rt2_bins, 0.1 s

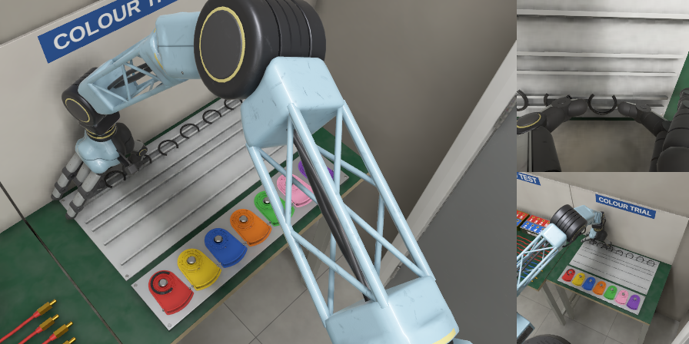R 870 24 6, 5 2 -100, -11 99 2, 47, tips 0 -37 158, 30 124 157, 0 34 160, -30 124 157. Camera 186 172 951, 44 -38 -81, -58 -81 6

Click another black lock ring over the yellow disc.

0 128 128 128 128 128 128 191 128 128 128 128 128 128 128 128 128 128 128 128
